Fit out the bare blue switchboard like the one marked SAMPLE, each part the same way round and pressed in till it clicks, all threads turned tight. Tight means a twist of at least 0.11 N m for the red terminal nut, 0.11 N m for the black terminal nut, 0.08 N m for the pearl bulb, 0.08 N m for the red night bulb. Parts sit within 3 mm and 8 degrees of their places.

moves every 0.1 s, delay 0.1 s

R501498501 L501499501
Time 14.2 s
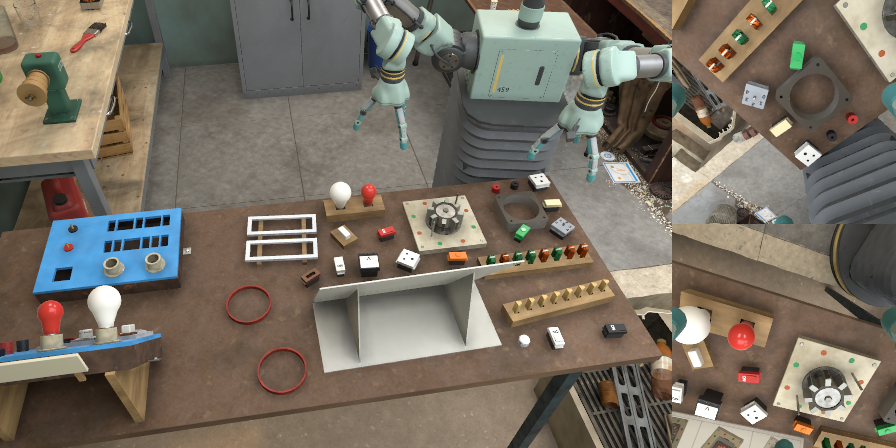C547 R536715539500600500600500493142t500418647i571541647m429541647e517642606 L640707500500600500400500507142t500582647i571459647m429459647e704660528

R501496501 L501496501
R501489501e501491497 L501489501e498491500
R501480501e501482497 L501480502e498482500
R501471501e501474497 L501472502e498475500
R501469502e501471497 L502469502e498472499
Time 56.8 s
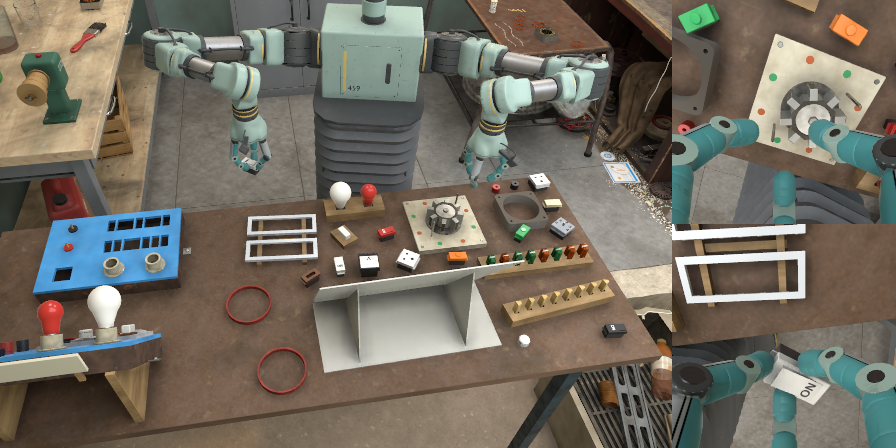C547 R446726517501600500414501550022t500483646i517511646m483510646e392671562 L590726501500600500446500416042t500529647i525486646m475486647e651676534

hold
hold
hold
hold
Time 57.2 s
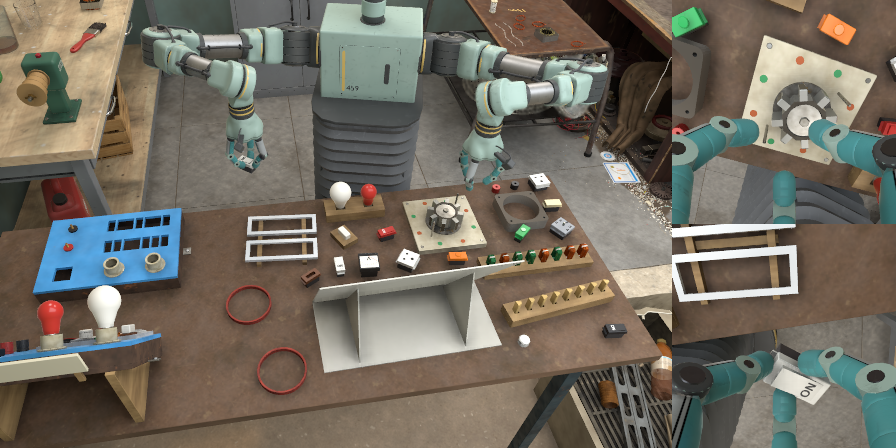C547 R446726517501600500414501551022t500483646i517511646m483510646e392671563 L589726500500600500446500416042t500529647i525486646m475486647e651676533

hold
R485504496500506500500
R470509491500512500500
R451516484500519500500
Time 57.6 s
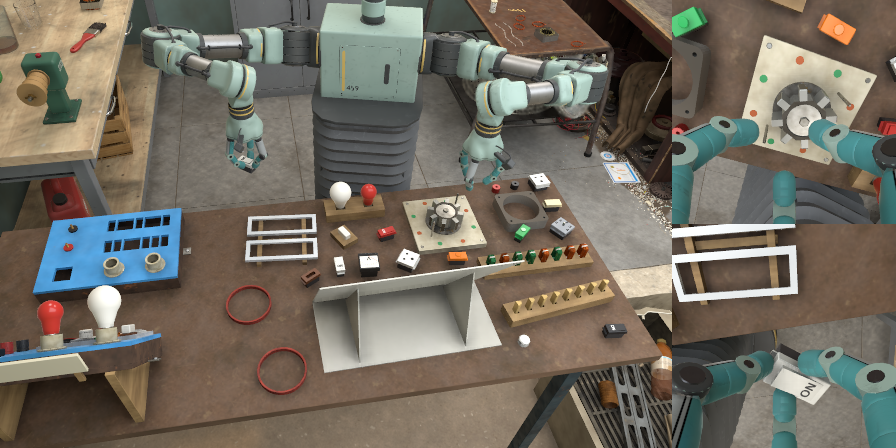C547 R444727516501600500415501553022t500483646i517511646m483510646e391672564 L589726500500600500446500416042t500529647i525486646m475486647e651676533

R437521479500524500500
R428523476500528500500
R424525476500529500500t500506497i484494492m516495493
R423525476500530500500
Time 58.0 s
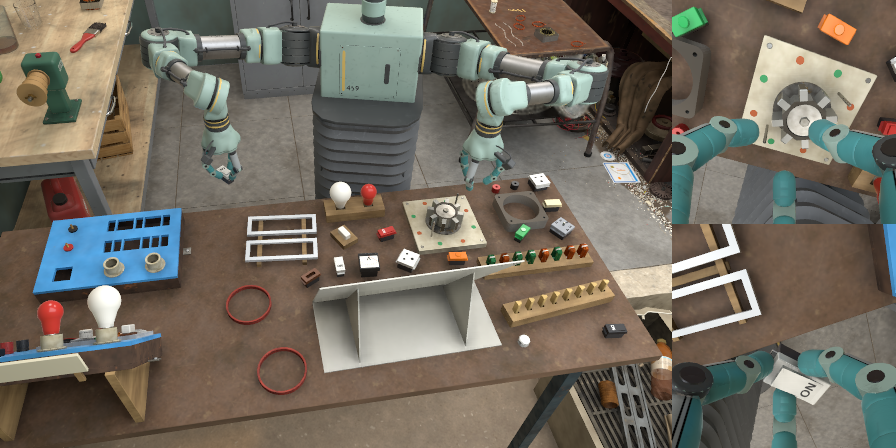C547 R425733510501600500431501573022t500483646i517511646m483510646e387677570 L589726500500600500446500416042t500529647i525486646m475486647e651676533

R423525476500530501500
R425526476500530501500
R429526477500529501500
R440529480500528501500
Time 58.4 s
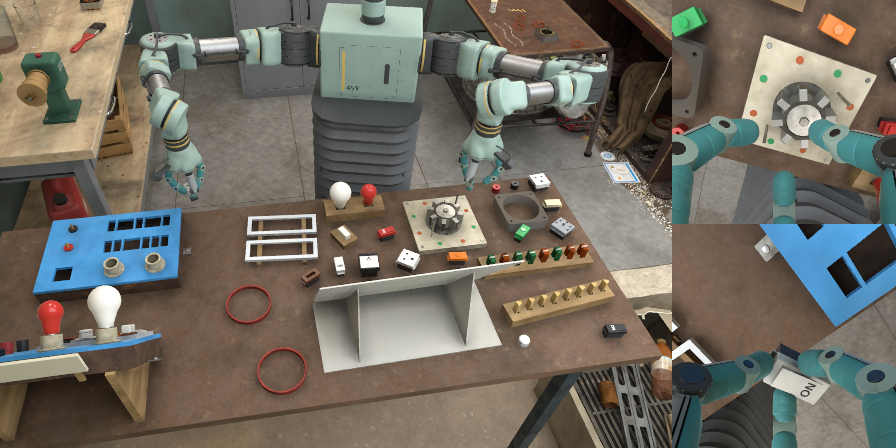C547 R402742502502600501458500591022t500483646i517510646m483510646e386682571 L589726500500600500446500416042t500529647i525486646m475486647e651676533

R454531485500526501500
R472529491500519501500
R486523495499511501500
R495514498499505501500
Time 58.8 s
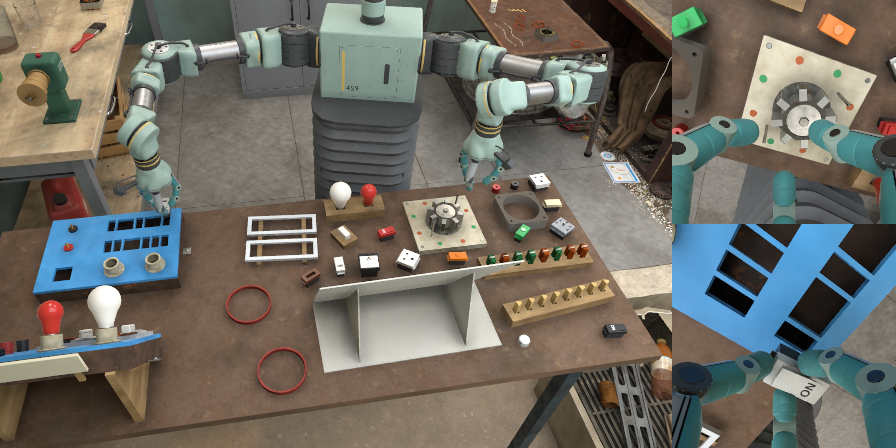C547 R387751497502600501482499598022t500483646i517510646m483510646e387686567 L589726500500600500446500416042t500529647i525486646m475486647e651676533

hold
hold
R501499501
hold
